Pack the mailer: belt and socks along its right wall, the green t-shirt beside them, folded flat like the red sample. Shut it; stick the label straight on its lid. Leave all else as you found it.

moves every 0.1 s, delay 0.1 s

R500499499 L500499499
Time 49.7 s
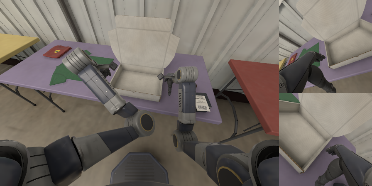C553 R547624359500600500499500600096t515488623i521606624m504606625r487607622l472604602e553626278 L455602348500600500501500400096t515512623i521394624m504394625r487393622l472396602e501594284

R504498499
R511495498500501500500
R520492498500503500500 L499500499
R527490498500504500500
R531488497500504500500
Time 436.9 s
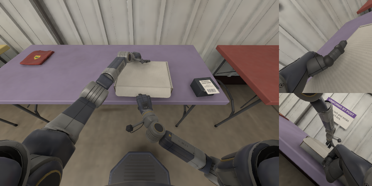C553 R499628334482574565480433571000t521544580i518547624m506543574r490540566l478539560e582629248 L497626424512594532466534412004t613453553i521432625m504436625r490460560l479460554e453586312

hold
hold
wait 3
R499499499
hold
hold
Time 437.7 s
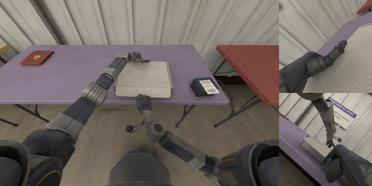C553 R499629334482574565480433571000t521544580i518548624m506543574r490540566l478539560e582629248 L497626424512594532466534412004t613453553i521432625m504436625r490460560l479460554e453586312

hold
R500500500
R500499502
R501498504
R501499505
R500500505
R500499504
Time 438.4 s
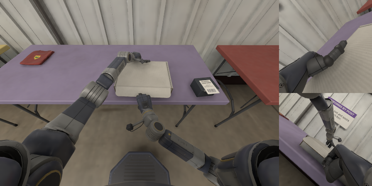C553 R499629336482574565480433571000t521544580i518548624m506543574r490540566l478539560e581629248 L497626424512594532466534412004t613453553i521432625m504436625r490460560l479460554e453586312

R500500504
R500501505
R500501505
R500500504
R500500505i499501500
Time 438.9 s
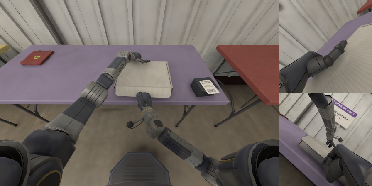C553 R499629339482574564480433571000t521544580i518547624m506543574r490540566l478539560e579630248 L497626424512594532466534412004t613453553i521432625m504436625r490460560l479460554e453586312

R500500505
R501499505i499503501 Li500502500
R501499505i499503501e490503495 Li500504500
R501498506i499506502e488504495 Li500506499m501501500
R501498506i499505502e490503497 Li500510498m501503499
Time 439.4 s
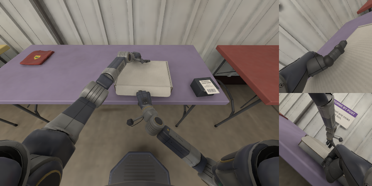C553 R499629342482574564480433571000t521544580i518543623m506543574r490540566l478539560e576631246 L497626424512594532466534412007t613453553i521429626m504435626r490460560l479460554e453586312

R501498505e490502498 Li500513497m501505498
R502497506i498508503e490502497 Li500514496m501507497
R502497506i498509503e489503497 Li500515496m501508497
R501497506i498510503e488503497 Li500515496m500509497
R501498505i498510504 Li499516495m499508497
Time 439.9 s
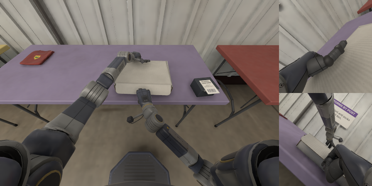C553 R499628345482574564480433571000t521544580i518541622m506543574r490540566l478539560e572632245 L496626424512594532466534412005t613453553i521432626m505437625r490460560l479460554e454585312

Ri498510503
Li499513496m499504498
Ri497514505 Li499510497m499500499
Ri497516505 Li500508498m500496500
Ri497516505 Li500506498m501493501
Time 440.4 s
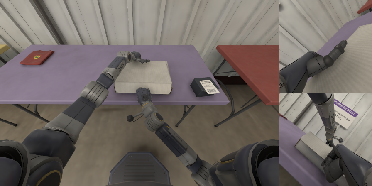C553 R499627346482574565480433571000t521544580i518541622m506543574r490540566l478539560e570633244 L496626424512594532466534412001t613453553i520435625m503440624r490460560l479460554e454585312

Ri497516504 Li501504499m503492502
Ri497514504 Li502504499m502497502
R502499503499501500500i497515504 Lm500502500
R503498505 Li501508498
R503498505i498512503 Li500513497m499505499
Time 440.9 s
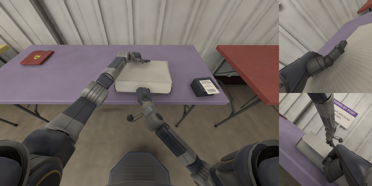C553 R499627346482574564480433572000t521544580i517549625m506543574r490540566l478539560e568633244 L496626424512594532466534412008t613453553i522429626m505433626r490460560l479460554e453585312

R502498506 Li499516496m499508498
R502498506i498509502 Li498517496m499510498
R501498504 Li498516495m500510497
R501498504i498509502 Li498515495m500507498
R501498504i499506501 Li499511496m501502498
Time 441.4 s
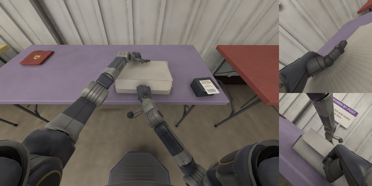C553 R499626349482575564480433572000t521544580i516553626m506543574r490540566l478539560e560634241 L497626424512594532466534412001t613453553i521435625m503441625r490460560l479460554e454585312

R502498504i499504501 Li499506498m502496500
R502497504i499503501 Li500501500m503490501
R502497505 Li501497501m503488502
R501497505i499501500 Li504495502m500494501
R501497505m500501501 Li505496501m498501501
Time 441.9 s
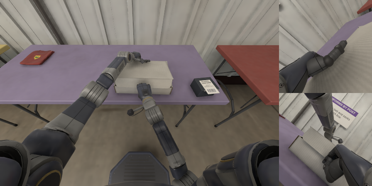C553 R499624352482574564480433572000t521544580i516553626m506543574r490540566l478539560e548634236 L497626424512594532466534412005t613453553i520433625m506434625r490460560l479460554e454585313

R501498504i499500500 Li505501500m498505500
R501498504i500499500 Li502508498m498506500
R501498503m500501502 Li500510498m499511498
R501499502i500501500 Lm499511497
Ri500501500m500502503 Li499509498m500510497
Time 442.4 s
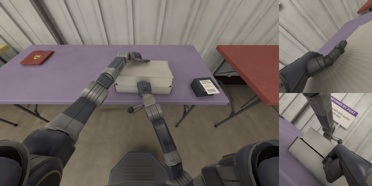C553 R500623354482574565480433572000t521544580i517551625m506542573r490540566l478539560e542633236 L496626424512594532466534412009t613453553i525427626m503434627r490460560l479460554e454585312

Ri500501500 Lm501508497
Rm500503503
Ri499502501
Ri500502501
Ri500501500
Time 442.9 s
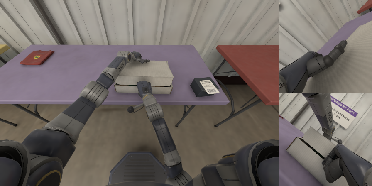C553 R500623355482574565480433571000t521544580i517548624m506543574r490540566l478539560e542633236 L496626425512594532466534412006t613453553i524428626m503436626r490460560l479460554e454585312

hold
R501501500496500500500
R501500500492500500500m500503502
R501500500490500500500i500502501
R500499500489500500500 Li500508499
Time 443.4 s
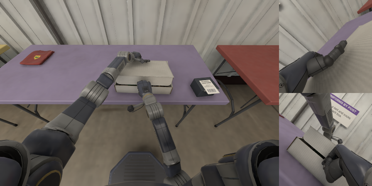C553 R500622354482577561481436574000t521544580i518546624m506544575r490540566l478539560e539632237 L496626424512594532466534412006t613453553i524429626m503436626r490460560l479460554e454585312

R500499501489500500500
R500498502490500501500m499501501
R501499502491500501500e470489510 Li499508498
R500499501491500500500
hold
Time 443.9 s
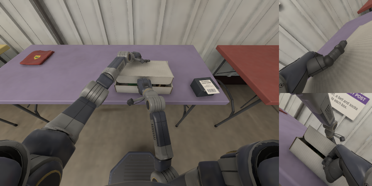C553 R500622354482586548482449584000t521544580i518548625m506544574r490540566l478539560e525628241 L496626425512594532466534412006t613453553i524429626m503436626r490460560l479460554e454585313

R500500501497499500500m500501502
hold
R500501501
Rm501502502
R500502501e492496502
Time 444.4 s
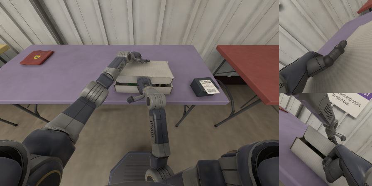C553 R500621354482588544481453586000t521544580i518548625m506543574r490540566l478539560e522627242 L496626425512594532466534412006t613453553i524429626m503436626r490460560l479460554e454585313

R500504500e491495500
R501506500e493496499 Lm500506498
R502506500e494497500
R502506500e496498500
R501507499
